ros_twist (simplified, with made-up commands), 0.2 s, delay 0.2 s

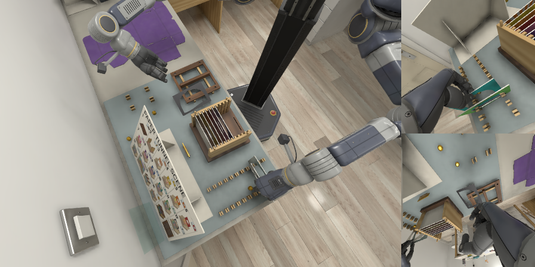R 470 -312 250, 4 96 -29, -36 -26 -90, 23, tips 17 21 107, 16 73 107, 6 44 74, -10 40 66, -21 39 60. L 612 146 122, -10 7 -99, -81 58 13, 0, tips 15 -41 124, 23 -53 125, 5 -53 125, -10 -40 61, -21 -40 55. Base. Camera 760 -16 813, -29 -16 -94, -47 88 -1

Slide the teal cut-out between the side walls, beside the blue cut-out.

right_twist: {linear: {x: 0.000, y: 0.000, z: 0.000}, angular: {x: 0.00, y: 0.00, z: 0.00}}
right_gripper: {position: 0.023}
right_thumb: {thumb_x: 0.000, thumb_y: 0.000, thumb_z: 0.000}
right_index: {index_x: 0.000, index_y: 0.000, index_z: 0.000}
right_middle: {middle_x: 0.000, middle_y: 0.000, middle_z: 0.000}
right_ring: {ring_x: 0.000, ring_y: 0.000, ring_z: 0.000}
right_little: {little_x: 0.000, little_y: 0.000, little_z: 0.000}
left_twist: {linear: {x: -0.004, y: -0.034, z: 0.179}, angular: {x: 0.00, y: 0.00, z: 0.00}}
left_gripper: {position: 0.000}
left_thumb: {thumb_x: 0.000, thumb_y: 0.000, thumb_z: 0.000}
left_index: {index_x: 0.000, index_y: 0.000, index_z: 0.000}
left_middle: {middle_x: 0.000, middle_y: 0.000, middle_z: 0.000}
left_ring: {ring_x: 0.001, ring_y: -0.005, ring_z: -0.008}
left_little: {little_x: -0.004, little_y: 0.000, little_z: -0.011}
cmd_vel: {linear: {x: 0.000, y: 0.000}, angular: {z: 0.00}}
